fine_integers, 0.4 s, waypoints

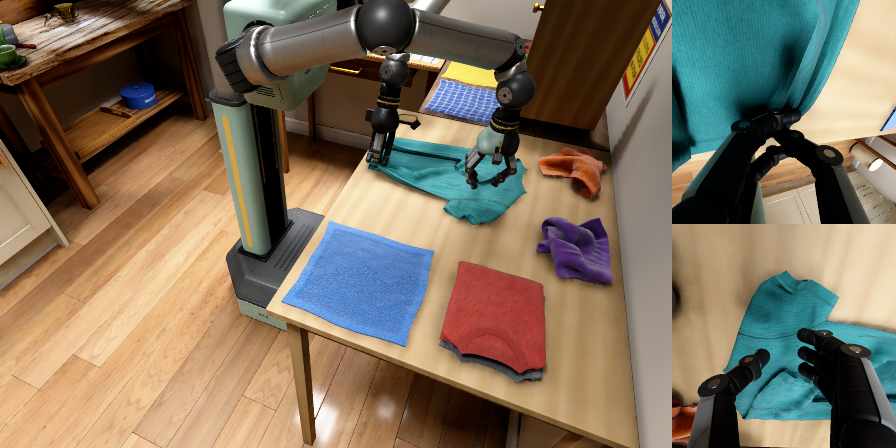R 644 -110 878, -1 0 -100, -99 -16 1, 32, tips 0 -26 145, 23 24 147, 0 24 147, -23 24 146. L 352 -74 831, -1 -35 -94, 8 -94 34, 0, tips 0 -4 140, 23 9 141, 0 -13 150, -23 8 141. Base. Camera 614 -1000 1508, -27 66 -70, 92 39 1
64359,-11030,87840,23842,-20364,-116,3169,0,-2560,14476,2303,2387,14666,0,2378,14679,-2303,2371,14643,35184,-7386,83083,27870,1132,-317,0,0,-352,14046,2303,872,14120,0,-1260,14982,-2303,813,14081,0,0,0

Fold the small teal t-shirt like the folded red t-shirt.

64352,-13007,87675,26648,-16504,-123,3213,0,-2604,14522,2303,2416,14671,0,2390,14673,-2303,2444,14651,35187,-7370,83078,27861,1132,-317,31,0,-1537,13251,2303,827,14096,0,934,14044,-2303,837,14065,6,2,1
